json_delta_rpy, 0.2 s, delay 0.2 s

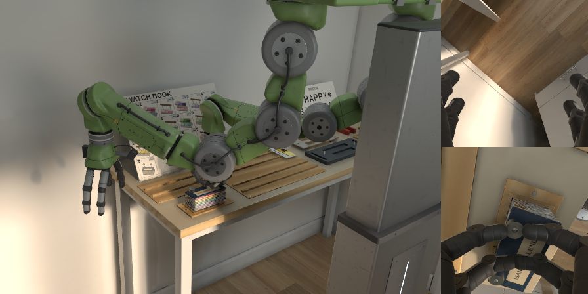R 428 151 52, -2 6 -100, -93 -36 0, 14, tips 19 -14 131, 18 16 130, -18 5 129, -18 -6 129. L 382 509 143, 0 0 -100, -72 69 0, 126, tips 18 72 147, 18 -72 147, -18 -71 147, -18 71 147. Base. Camera -591 863 711, 74 -55 -39, -58 -82 4

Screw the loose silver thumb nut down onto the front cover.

{"right": {"position": {"x": 7.1, "y": -2.2, "z": 0.0}, "rotation": {"roll": 0.1, "pitch": 0.0, "yaw": -23.3}, "grip": 0.00}}
